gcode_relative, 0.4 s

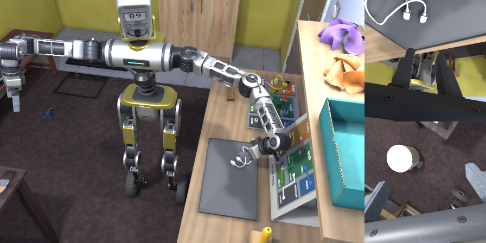R 397 -433 341, 27 -16 -95, -73 -68 -9, 110. L 347 510 133, -35 -50 -79, 75 -66 8, 30. Base. Camera 1231 379 1167, -70 -11 -70, -15 99 0

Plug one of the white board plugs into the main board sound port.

T2 G91 G1 X-6.1 Y-2.6 Z-55.4 A-0.9 B6.2 C-1.7 S29.8
